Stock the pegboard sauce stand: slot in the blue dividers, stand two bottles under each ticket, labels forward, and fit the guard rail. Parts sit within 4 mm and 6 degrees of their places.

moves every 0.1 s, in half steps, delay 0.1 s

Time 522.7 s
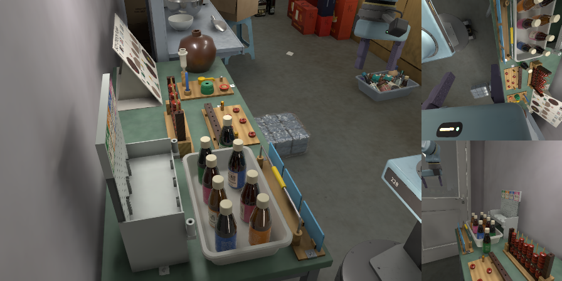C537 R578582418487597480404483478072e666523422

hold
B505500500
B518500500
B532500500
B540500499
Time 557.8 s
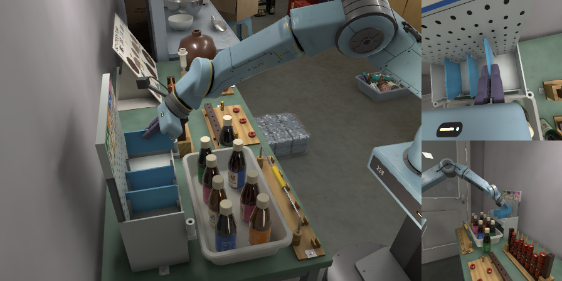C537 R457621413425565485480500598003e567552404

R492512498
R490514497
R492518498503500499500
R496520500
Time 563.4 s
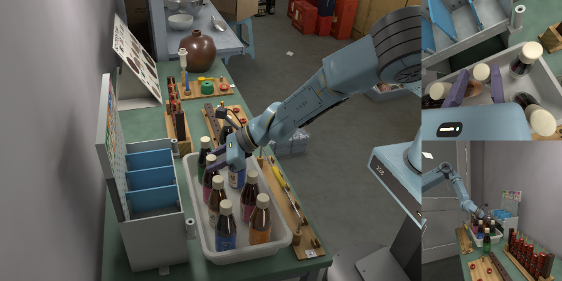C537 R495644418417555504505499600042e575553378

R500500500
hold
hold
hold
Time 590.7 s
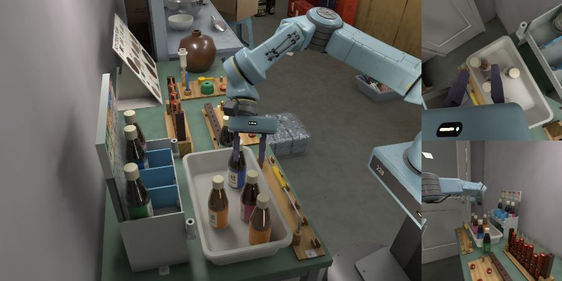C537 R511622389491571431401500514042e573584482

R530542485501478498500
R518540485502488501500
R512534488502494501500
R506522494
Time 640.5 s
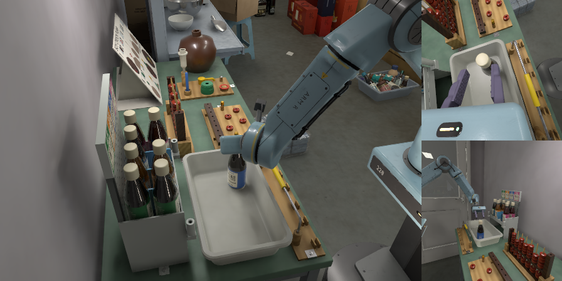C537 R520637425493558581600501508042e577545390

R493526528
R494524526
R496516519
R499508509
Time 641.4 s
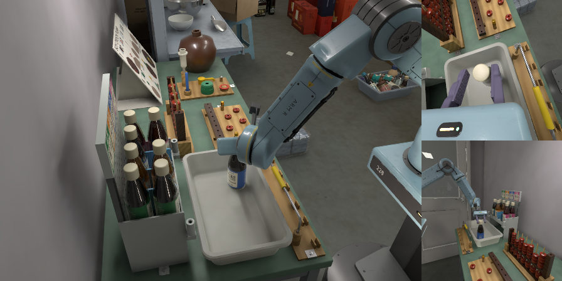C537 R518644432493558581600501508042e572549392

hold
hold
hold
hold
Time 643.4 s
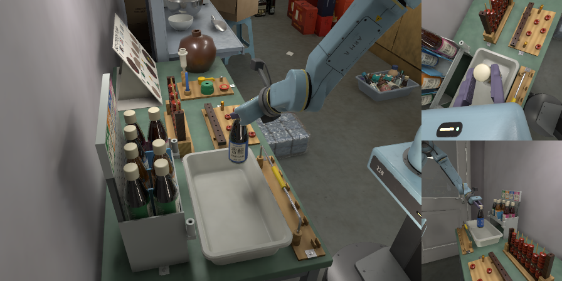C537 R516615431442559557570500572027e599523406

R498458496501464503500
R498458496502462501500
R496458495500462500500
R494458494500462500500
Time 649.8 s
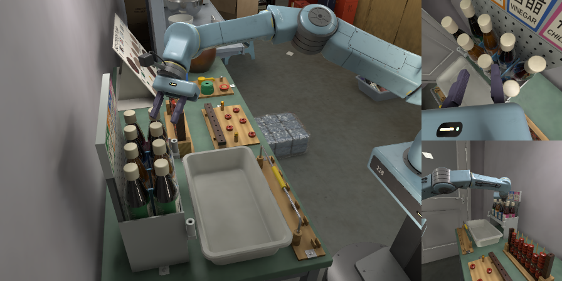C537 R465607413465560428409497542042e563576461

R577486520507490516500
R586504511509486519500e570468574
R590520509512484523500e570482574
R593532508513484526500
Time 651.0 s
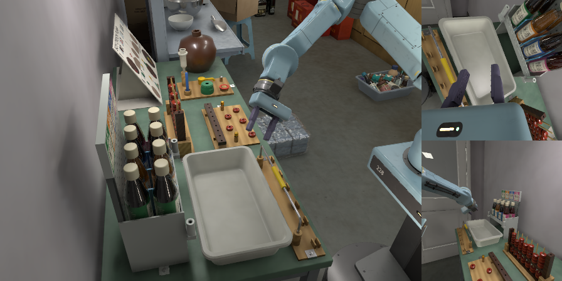C537 R523624419457558430418443503042e605566499

R581542504513486522500
R569544501511488516500
R551548500509490512500
R530554497505494508500
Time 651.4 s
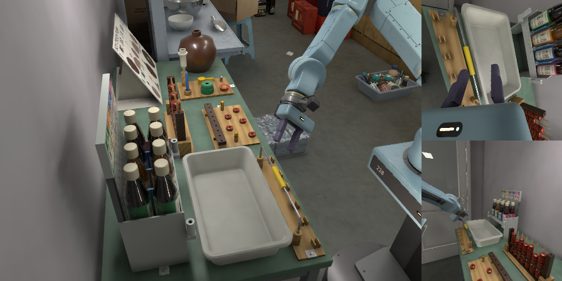C537 R540634420456558431427432490042e615565504

R513558494502498504500
R501552494
R498540496
R499528497
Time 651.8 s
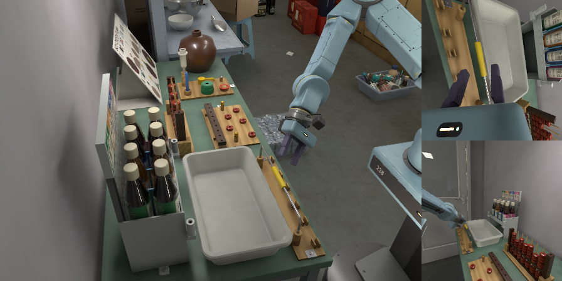C537 R542645419455557431429430488042e611569504

R498516499
R498506499
hold
hold
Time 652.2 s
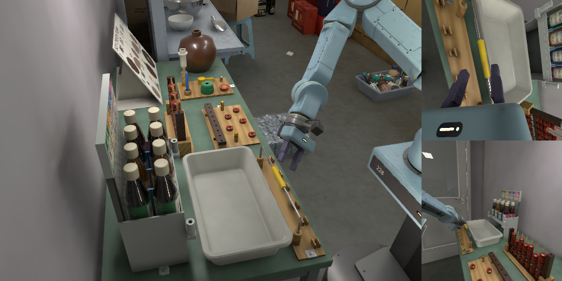C537 R542649418455558431429430488042e608571504

R498506496500500500488
R495514492
R491526483
R488534477500498500500
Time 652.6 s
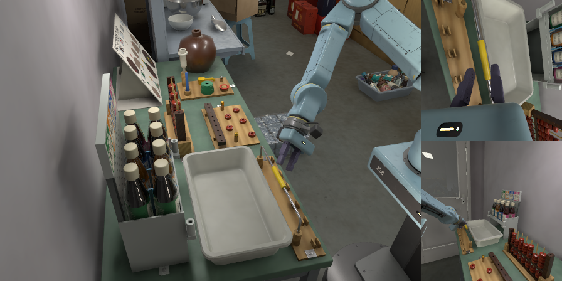C537 R541651417455558432429430488030e606572503

R485532475
R487526478
R493518484
R496510491
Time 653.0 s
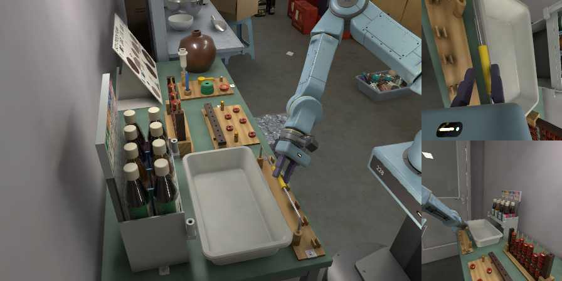C537 R539657412456558431429430487030e597575499

R498502496
hold
hold
hold
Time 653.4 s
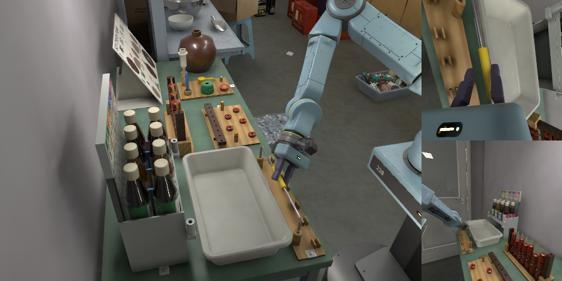C537 R538658411456558431429430487030e595575498

hold
R500500500500500500477
hold
hold
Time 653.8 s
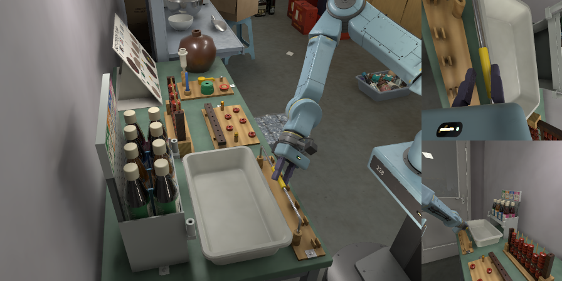C537 R538658411456558431429430487025e595575498

hold
hold
hold
R500494500
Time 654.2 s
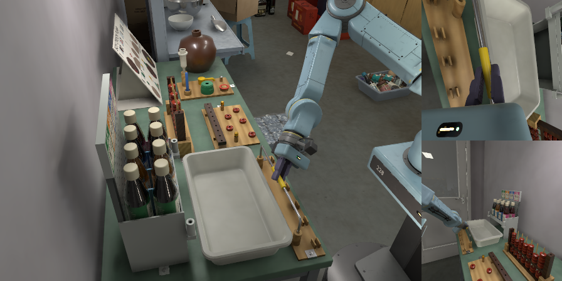C537 R538658411456558431429430487013e595575498

R500484500
R500468500
R500446500
R497426501
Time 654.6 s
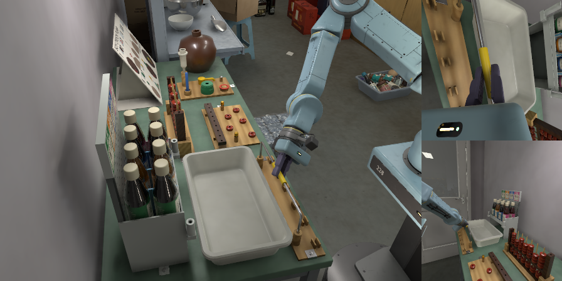C537 R538653411456558431429431487013e597573498

R489414498
R473416495
R452424490
R434438486e483492485
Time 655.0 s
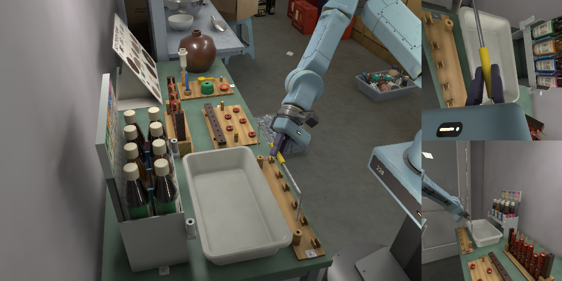C537 R534635410456558431429431487013e604562497

R417450483e463506480
R405456481e451512476
R402462481502500501500e444514469
R402462481e442514464
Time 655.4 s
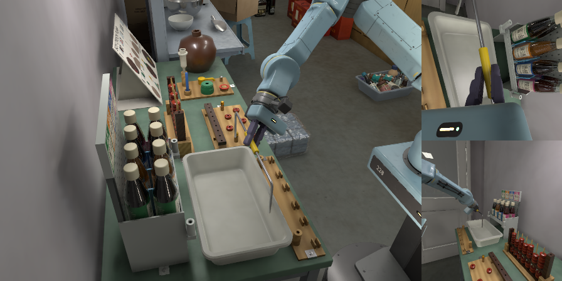C537 R515624407456558431429431487013e596563492

R402462481e442516461
R400464480e439522457
R403472480e440524453
R411484482e444526453
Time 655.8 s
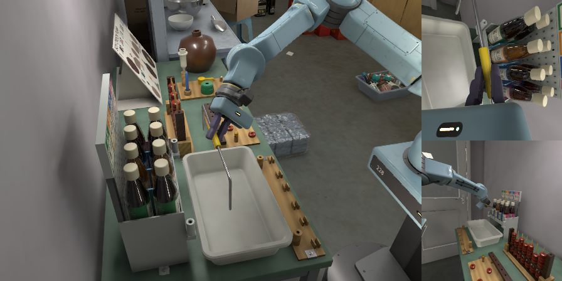C537 R493616403456558431429431486013e583567484

R423496485e448530458
R441504490
R460510493
R480510495
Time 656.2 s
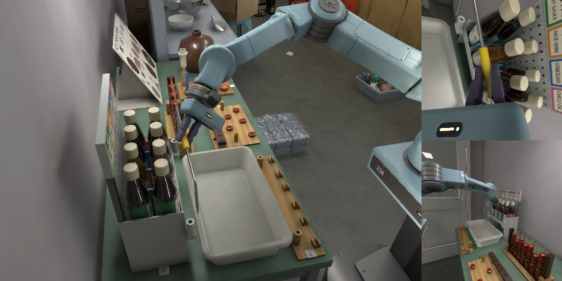C537 R478616400456558432429431486013e572573474

R492508498
R497504501
hold
hold
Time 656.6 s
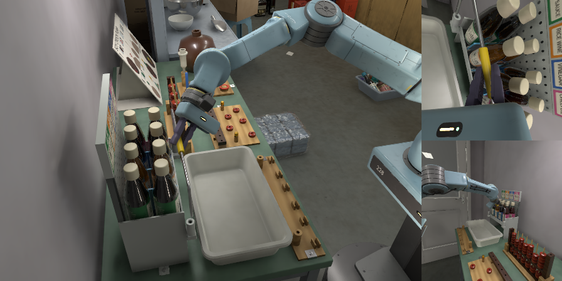C537 R476618399456558432429431486013e569575473

R500502500
R498506499
R497512498497500501500
R497516498
R498520499
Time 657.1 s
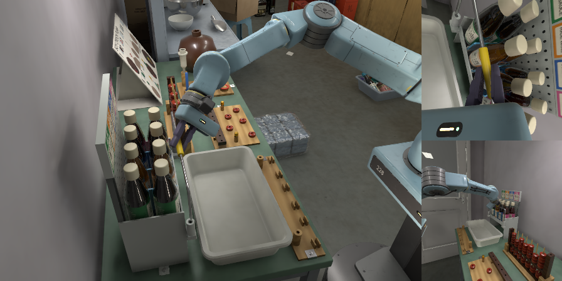C537 R475620399456558431429430487013e569577473

R498522499499500502500
R500528500
R499532502
R500532500
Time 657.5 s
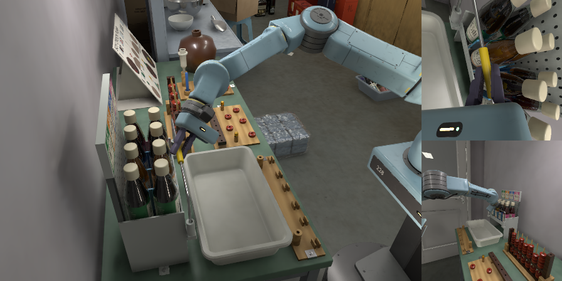C537 R475625399455557431430430487013e568580473

R501526498
R500518500
R500510500
hold
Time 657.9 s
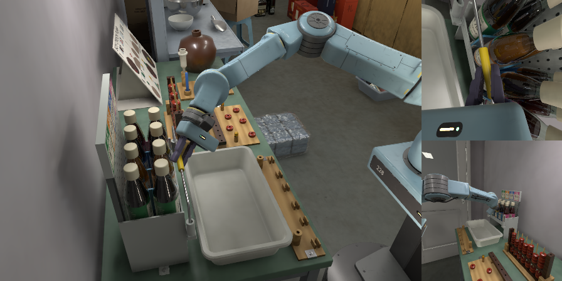C537 R475630399455557431430430487013e567583474

hold
R500500500
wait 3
R500500500500500500540
R500500500500500500540
R500500500500500500540
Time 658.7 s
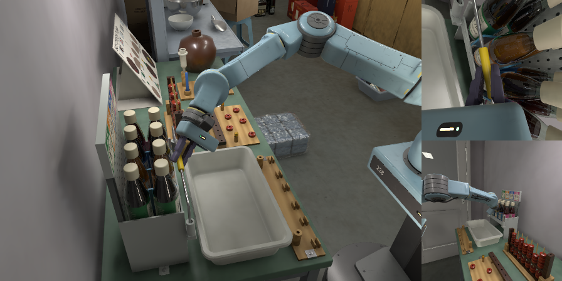C537 R475630399455557431430430487013e567583474

R500500500500500500540
R500500500500500500539
hold
hold
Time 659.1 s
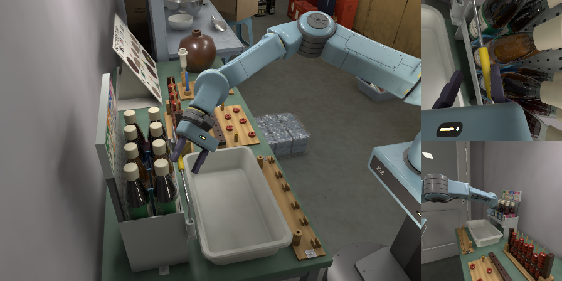C537 R475630399455557431430430487061e567583474

hold
hold
R501498503
R504490509
R509478517
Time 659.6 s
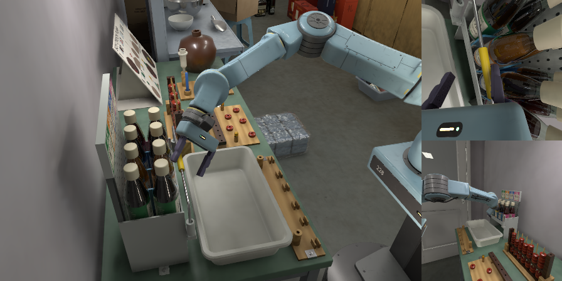C537 R475630399455557431430430487072e567583474

R518464525
R531452530
R546444532
R562440529
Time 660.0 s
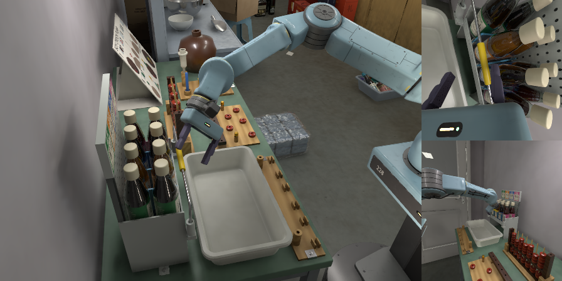C537 R479623404455557431430430487072e572578478

R574438525
R581440520e573446538
R582442518e573450534
R572452515e566456525
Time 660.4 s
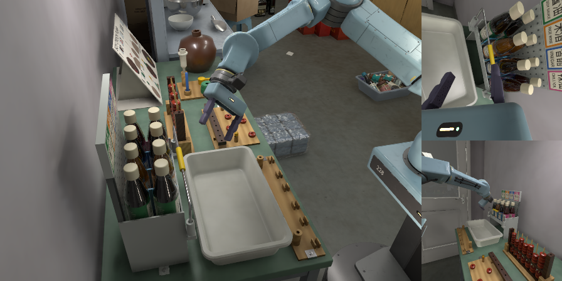C537 R492611409455557431430430488072e587565486

R557462510e553466517
R536476505e535480511
R521486503e519492507
hold
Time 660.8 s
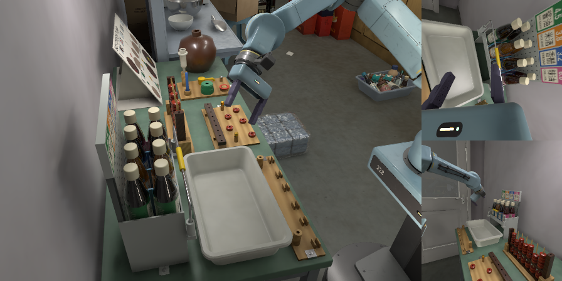C537 R507600412455557431430429488072e599557490

hold
hold
hold
hold
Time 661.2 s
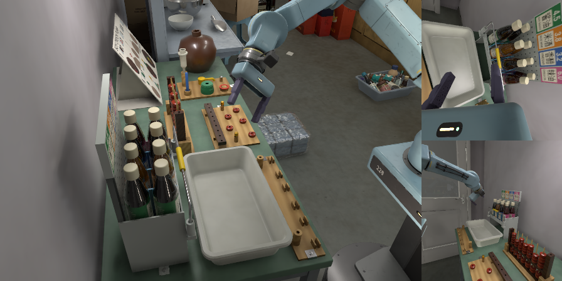C537 R508599412455556431430429488072e600557491

hold
hold
hold
hold
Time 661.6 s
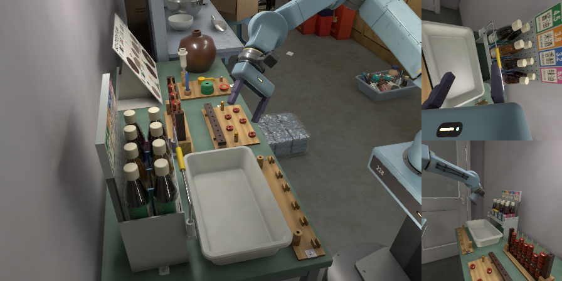C537 R508599412455556431430429488072e600557491

hold
hold
hold
hold
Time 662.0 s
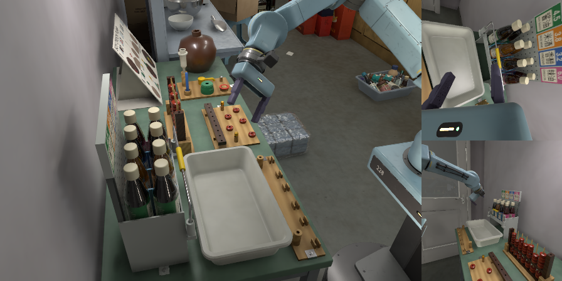C537 R508599412455556431430429488072e600557491

done
